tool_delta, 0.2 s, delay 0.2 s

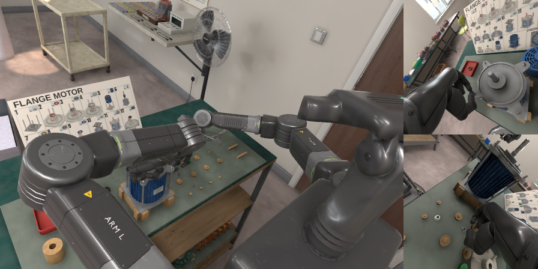R 40 762 716, 0 100 0, -73 0 -68, 6, tips 17 32 107, 18 62 108, 6 43 74, -10 40 66, -21 39 60. L -68 605 516, 0 100 0, 100 0 -6, 0, tips 17 -35 106, 19 -56 107, 6 -43 68, -10 -41 61, -21 -40 55. Base. Camera 1664, 11 62 77, 99 -17 0

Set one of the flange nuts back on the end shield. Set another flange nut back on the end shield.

R502501528t500500501i500500500m500500500r500499500l500500499 L500500500500500500501t500498499i500502499m500500500r500500500l500500500 B500500500
